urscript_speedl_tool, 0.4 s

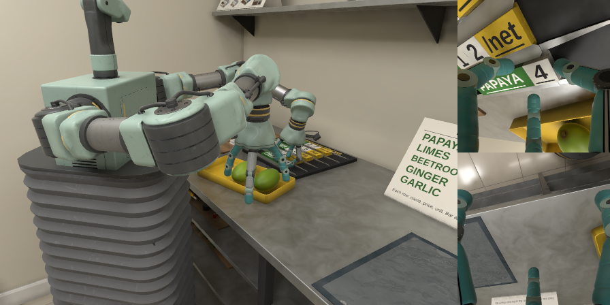R 58 335 689, 0 100 0, 20 0 98, 142, tips 0 -82 147, 71 41 147, -71 41 147. L 218 477 1174, -16 95 26, 52 31 -80, 53, tips 0 35 146, 30 -17 146, -30 -17 147. Base. Camera 523, 0 36 93, 100 0 0

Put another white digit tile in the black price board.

speedl(in_tool([-0.001, -0.002, 0.001, 0.00, 0.00, 0.00]), a=5) # right
rq_move(0) # right
set_thumb([0.000, 0.000, 0.000]) # right
set_index([0.000, 0.000, 0.000]) # right
set_middle([0.000, 0.000, 0.000]) # right
speedl(in_tool([-0.009, -0.103, -0.069, -0.34, -0.03, -0.24]), a=5) # left
rq_move(159) # left
set_thumb([0.000, 0.000, 0.000]) # left
set_index([0.000, 0.000, 0.000]) # left
set_middle([0.000, 0.000, 0.000]) # left
set_base([0.000, 0.000, 0.000])
